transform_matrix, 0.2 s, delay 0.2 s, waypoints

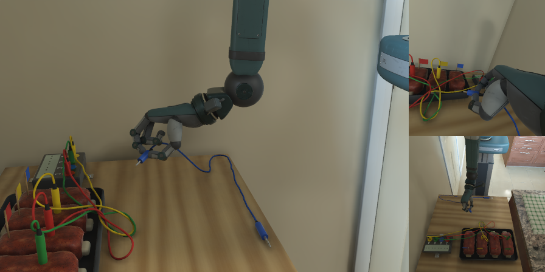R 607 -59 111, 47 24 -85, 78 -56 28, 0, tips 18 36 106, 18 59 108, 6 45 63. Base. Camera 583 795 444, -10 -94 -32, -99 11 0
matrix: 0.402 0.783 0.475 0.607 0.795 -0.555 0.243 -0.059 0.454 0.280 -0.846 0.111; gripper: 0.000; thumb: 0.018 0.036 0.106; index: 0.018 0.059 0.108; middle: 0.006 0.045 0.063
base: 0.000 0.000 0.000

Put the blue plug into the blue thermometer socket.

matrix: 0.329 0.855 0.400 0.667 0.924 -0.379 0.050 -0.112 0.195 0.353 -0.915 0.132; thumb: 0.021 0.057 0.092; index: 0.023 0.038 0.094
